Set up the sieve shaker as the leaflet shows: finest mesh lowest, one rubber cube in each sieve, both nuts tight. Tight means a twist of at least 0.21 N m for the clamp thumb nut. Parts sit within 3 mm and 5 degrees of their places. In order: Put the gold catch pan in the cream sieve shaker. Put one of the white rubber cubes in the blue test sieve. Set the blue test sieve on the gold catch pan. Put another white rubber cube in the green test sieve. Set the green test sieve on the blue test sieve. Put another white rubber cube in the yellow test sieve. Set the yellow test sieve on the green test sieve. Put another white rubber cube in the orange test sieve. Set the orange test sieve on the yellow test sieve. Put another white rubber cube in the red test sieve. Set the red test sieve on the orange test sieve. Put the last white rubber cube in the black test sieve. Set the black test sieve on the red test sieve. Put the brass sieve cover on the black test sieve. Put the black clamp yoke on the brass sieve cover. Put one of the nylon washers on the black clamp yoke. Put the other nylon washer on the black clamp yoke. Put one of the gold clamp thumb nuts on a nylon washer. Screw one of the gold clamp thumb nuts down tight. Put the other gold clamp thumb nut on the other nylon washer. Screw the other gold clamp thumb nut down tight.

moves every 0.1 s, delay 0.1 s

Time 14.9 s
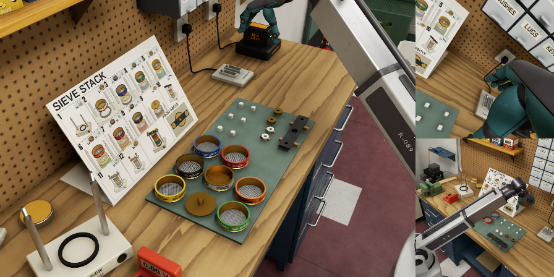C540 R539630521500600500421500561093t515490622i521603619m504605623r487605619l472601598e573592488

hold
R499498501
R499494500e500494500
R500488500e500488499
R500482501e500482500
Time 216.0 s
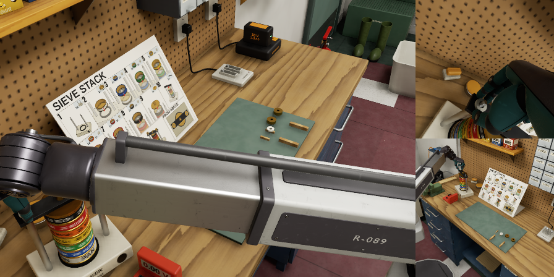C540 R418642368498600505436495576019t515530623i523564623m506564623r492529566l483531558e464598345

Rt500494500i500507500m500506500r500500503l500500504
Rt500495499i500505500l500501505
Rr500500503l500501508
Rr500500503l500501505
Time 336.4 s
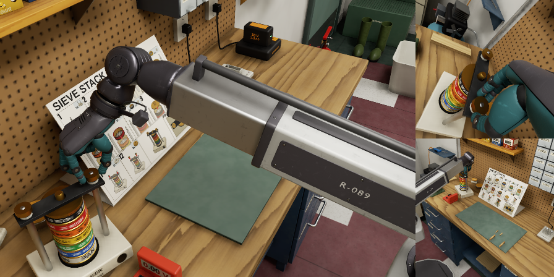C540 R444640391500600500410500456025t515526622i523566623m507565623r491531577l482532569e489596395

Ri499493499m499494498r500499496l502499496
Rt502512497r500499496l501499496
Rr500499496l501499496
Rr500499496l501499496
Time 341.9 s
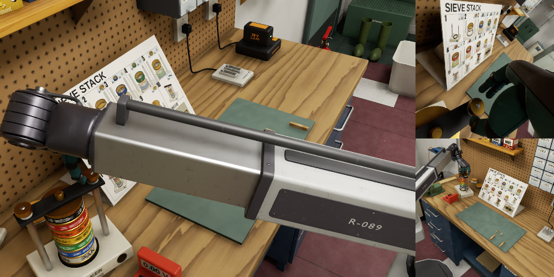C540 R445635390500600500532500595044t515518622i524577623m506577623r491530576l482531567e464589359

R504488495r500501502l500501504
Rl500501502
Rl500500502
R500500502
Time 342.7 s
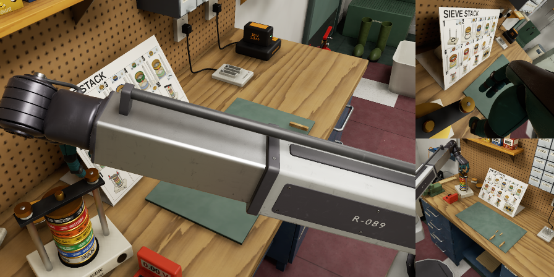C540 R446631389501600499525500597042t515519622i524577623m506577623r491531578l482532570e466587357

R499503503500482500500t500502500i500498500m500498500l500500501
R499503503500481500500t501506499i500496500m500496500r500499497l500500499
R499503503500480500500t500501500i499500500m500499500r499500500l500501501
R499504503500480501500t500498500i500501500r500500501
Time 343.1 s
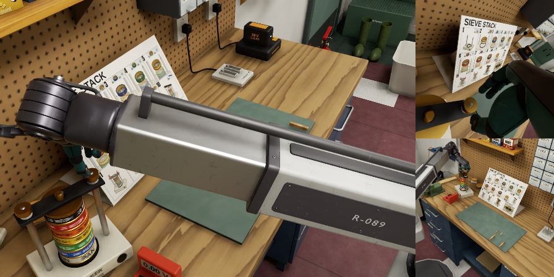C540 R445632389501600500498500600034t516524621i524573623m506573623r491531577l482532569e473588358

R499503503499481501500i500501500r500500501
R499503503499481500500m500501500
R499503503500480500500
R499504503500481501500
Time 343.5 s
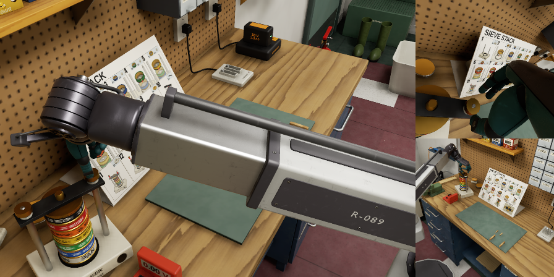C540 R445634390501600500470501595039t515520622i523574623m506574623r491531579l481533571e480589360

R499504503500482501500
R500505503500485500500
R500508503500489500500
R499513502
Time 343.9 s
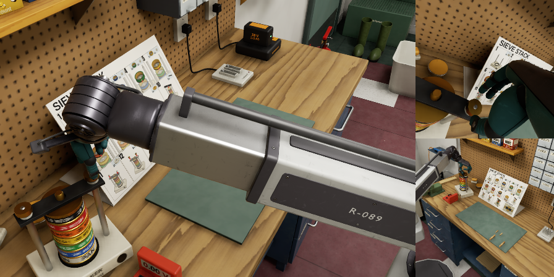C540 R444636391501600500450500586039t515520622i523574623m506574623r491531579l481533571e485592363

R500516502
R500511502499500500500
hold
hold
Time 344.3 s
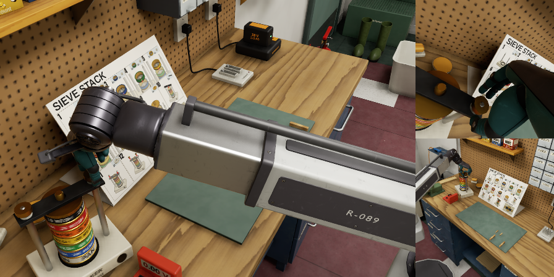C540 R444640391501600500449501586039t515520622i523574623m506574623r491531579l481533571e485595364

hold
R500500501t500503500i500497500m500497500
Rt500507500i500494500m500493500
Rt500510500i500491500m500490500
Rt500511500i500489500m500490500
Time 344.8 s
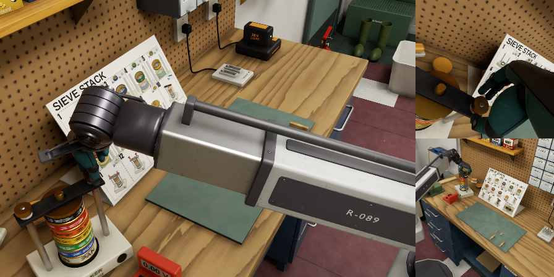C540 R444640391501600499449501586031t515525622i524570623m506570623r491531579l481533571e485595364

Rt500502500i500500499m500500499r500500499l501500500
Rt501506497i500500499m500500498r500499496l501499497
Rt501510496i499498499m500498498l502499496
Rr500499496
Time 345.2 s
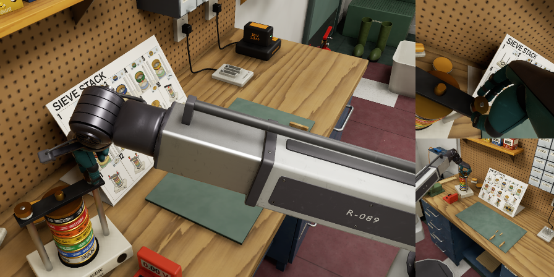C540 R444640391501600499449501586025t515527621i524567622m506567622r491531576l482532568e485595364

Rt501511497i499495499m500495499r500499496l502500496
Rr500499496l501499496
Rm500495499r500499496l501499496
Rr500499496l501499496
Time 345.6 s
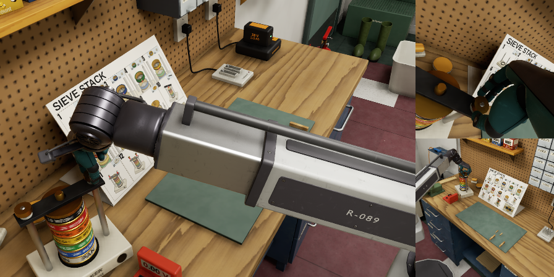C540 R444640391501600500449501586024t515527621i523566622m506566622r492529572l483531563e485595364

Rr500499496l501500496
R500500502500502501500t502519494i499492499m500492497r500499496
R500500502500506501500t503528489i499487497m499487495r500499496
R500500502500510501500r500500496l500500498
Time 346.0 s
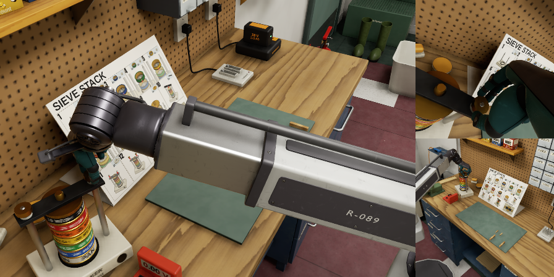C540 R444640391500600500452500588023t515528622i523565623m506566622r492528568l484531559e485595363

R500500502501511501500t503529488i498486496m499486494
R500500502500511500500r500500497
R500500502500510500500m500487495r500500497
R500500502500510500500t505529488
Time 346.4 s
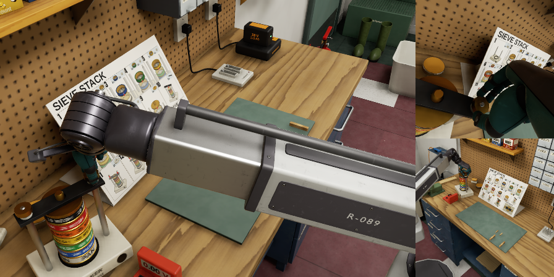C540 R444640391499600500464500593021t513528622i524564622m506565622r492528566l483531557e482596362

R500500502500511500500
R500500502500511499500
R500500503500511499500
R501500503500510500500t509529488m500486494r500501498
